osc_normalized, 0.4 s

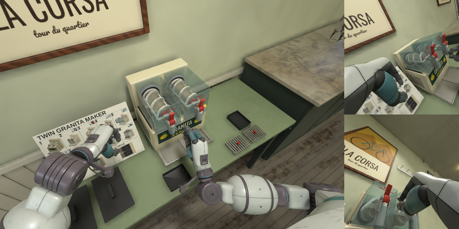R 601 -176 261, 98 -15 -12, 8 -26 96, 0, tips 22 49 153, 24 72 155, 9 55 81. L 663 104 304, 21 -25 -94, -83 46 -31, 12, tips 21 -36 153, 23 -81 155, 9 -54 93. Base. Camera 255 80 869, 58 -31 -75, -50 -86 -2

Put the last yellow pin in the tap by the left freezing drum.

[0.284, -0.117, 0.078, -0.223, -0.106, -0.021, 1.00, -0.006, -0.008, 0.001, -0.005, 0.012, 0.000, 0.000, 0.000, 0.018, 0.000, 0.000, 0.000, 0.000, 0.000, 0.000, 0.81, 0.000, 0.000, 0.000, 0.000, 0.000, 0.000, 0.000, 0.000, 0.000, 0.000, 0.000, 0.000]
